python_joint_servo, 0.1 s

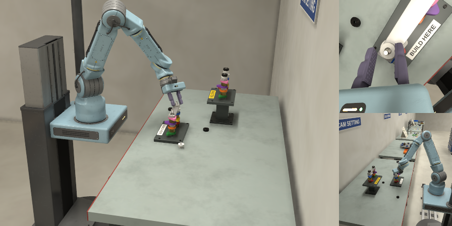R joints 43 28 61 134 -103 61 -69, 479 -43 132, 40 -41 -82, -71 -71 0, 32. Torso joints 511. Base. Camera 790 -1773 783, -17 91 -37, 98 20 2
arm.servo_j([0.755, 0.485, 1.065, 2.343, -1.806, 1.063, -1.211])
arm.gripper.move(0.032)
torso.move(0.511)
base.move(0.000, 0.000, 0.000)

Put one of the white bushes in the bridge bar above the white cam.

arm.servo_j([0.756, 0.486, 1.065, 2.342, -1.806, 1.063, -1.212])
arm.gripper.move(0.036)
